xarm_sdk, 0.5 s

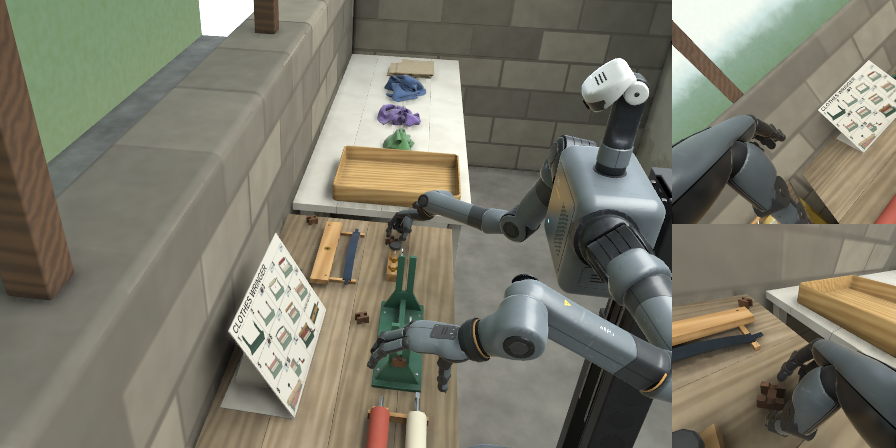R 511 -582 24, 35 35 -87, 59 -80 -9, 26, tips 17 18 124, 26 75 125, 6 44 75, -13 40 67. L 432 499 473, 28 -6 -96, -93 24 -29, 96, tips 17 13 122, 29 -106 123, 6 -107 125, -18 -107 121. Base. Camera 455 1258 1225, 12 -84 -53, -99 -16 2
right.set_servo_cartesian([511.2, -582.0, 24.2, -174.3, -29.2, 33.6])
right.set_gripper_position(226)
right.move_thumb(16.9, 17.5, 123.7)
right.move_index(26.1, 75.3, 125.3)
right.move_middle(5.6, 43.7, 75.3)
right.move_ring(-13.1, 40.2, 66.9)
left.set_servo_cartesian([432.5, 498.8, 473.3, -163.4, 0.4, -104.2])
left.set_gripper_position(850)
left.move_thumb(16.9, 12.7, 121.9)
left.move_index(29.1, -106.0, 123.5)
left.move_middle(5.6, -107.0, 124.6)
left.move_ring(-18.0, -107.0, 121.0)
base.move(0.0, 0.0, 0.0)

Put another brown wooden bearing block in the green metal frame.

right.set_servo_cartesian([511.2, -581.4, 19.9, -174.4, -29.2, 34.1])
right.set_gripper_position(200)
right.move_thumb(16.9, 20.5, 123.7)
right.move_index(26.1, 71.3, 125.3)
right.move_middle(5.6, 43.7, 75.4)
right.move_ring(-13.1, 40.2, 67.1)
left.set_servo_cartesian([432.1, 498.8, 473.4, -163.4, 0.4, -104.2])
left.move_thumb(16.8, 12.6, 122.0)
left.move_middle(5.6, -106.9, 124.6)
